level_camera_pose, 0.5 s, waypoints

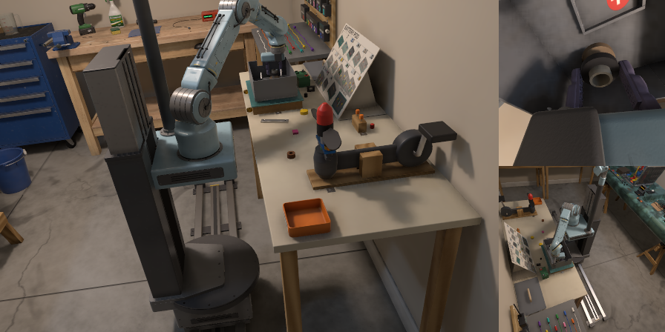R 71 622 1817, 0 100 0, -100 0 9, 46. Base. Camera 1539, -6 52 85, 99 11 0
R518656704500600500400500509046 B500500500

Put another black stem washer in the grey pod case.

R518659704500600500400500509036
